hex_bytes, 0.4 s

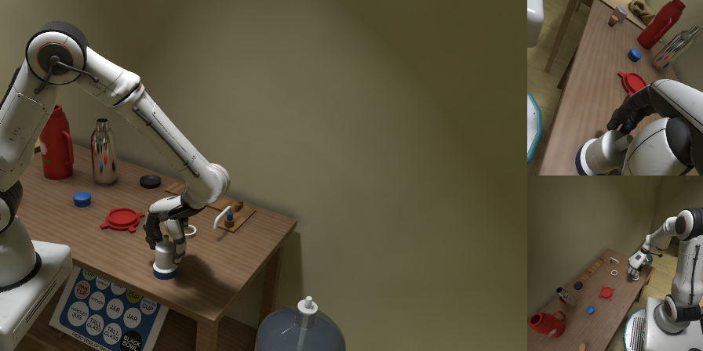R -179 797 1057, 0 100 1, -70 0 71, 66, tips 21 23 177, 34 110 178, 9 110 178, -14 57 94, -30 55 85. Base. Camera 877, 5 46 89, 99 -10 0

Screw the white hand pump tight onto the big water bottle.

8098057FB800800800C3A8008AD801800733801800789802800800800800800800800800800
